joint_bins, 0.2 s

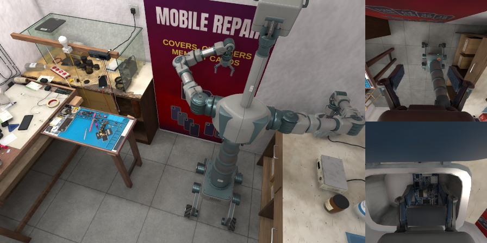R joints 88 81 -99 81 -94 89 -22, 378 -619 884, -22 -10 -97, -40 92 0, 59. L joints 94 38 -67 110 -80 112 -106, 428 147 1108, 0 0 -100, 0 -100 0, 96. Torso joints 356. Base. Camera -787 104 2044, 61 16 -78, 27 -96 1

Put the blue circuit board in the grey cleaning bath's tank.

128 128 128 127 128 128 128 196 128 128 128 128 128 128 128 255 128 128 128 128
